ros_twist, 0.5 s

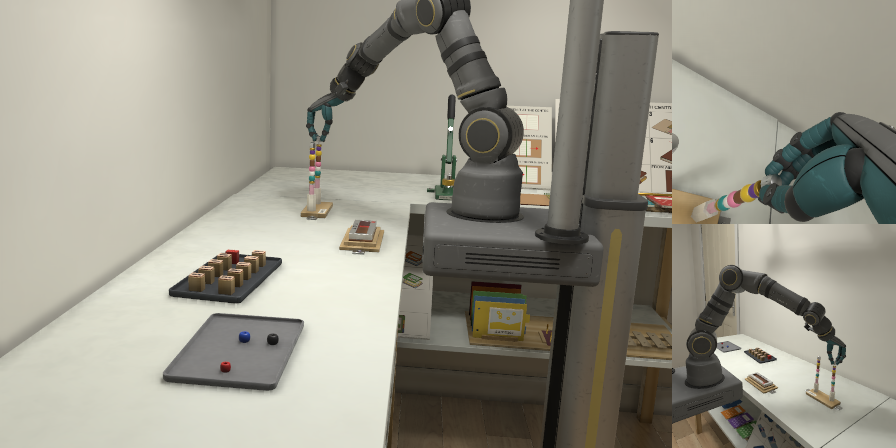R 443 -332 980, 0 0 -100, 91 -41 0, 5, tips 13 31 104, 19 49 105, 6 47 105. Base. Camera 182 1402 1174, 12 -97 -23, -99 -13 3

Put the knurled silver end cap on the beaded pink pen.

twist: {linear: {x: 0.000, y: 0.000, z: -0.008}, angular: {x: 0.00, y: 0.00, z: 0.00}}
gripper: {position: 0.000}
thumb: {thumb_x: 0.000, thumb_y: 0.000, thumb_z: 0.000}
index: {index_x: 0.000, index_y: 0.000, index_z: 0.000}
middle: {middle_x: 0.000, middle_y: 0.000, middle_z: 0.000}
cmd_vel: {linear: {x: 0.000, y: 0.000}, angular: {z: 0.000}}
